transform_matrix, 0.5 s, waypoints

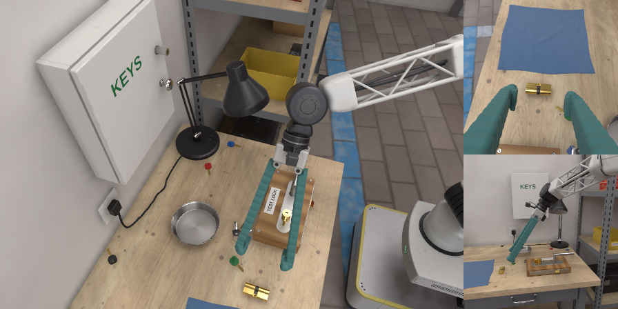R 728 527 112, 3 55 -84, 100 -4 1, 96. Camera 682 908 979, 21 -60 -77, -94 -33 -1
matrix: 0.027 0.999 0.026 0.728 0.835 -0.037 0.550 0.527 0.550 0.007 -0.835 0.112; gripper: 0.096

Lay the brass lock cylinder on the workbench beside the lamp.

matrix: 0.002 1.000 -0.001 0.725 0.852 -0.001 0.524 0.584 0.524 -0.002 -0.852 0.052
